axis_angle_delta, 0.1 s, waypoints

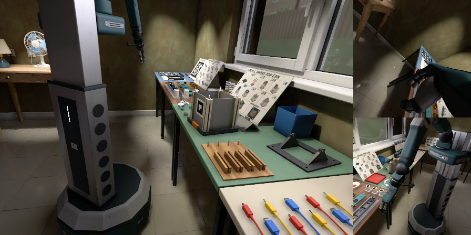R 638 212 948, 7 -13 -99, 86 51 0, 43, tips 15 18 124, 24 76 125, 7 76 125. Base. Camera -626 -820 1095, 82 44 -36, 49 -87 5

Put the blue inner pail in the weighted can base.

position: 0.0 -0.2 -0.1; rotation: 0.37 -0.42 -0.83 0.5; gripper: 4.2; thumb: 0.0 0.0 0.0; index: 0.0 0.0 0.0; middle: 0.0 0.0 0.0
base: -0.8 0.0 -4.6
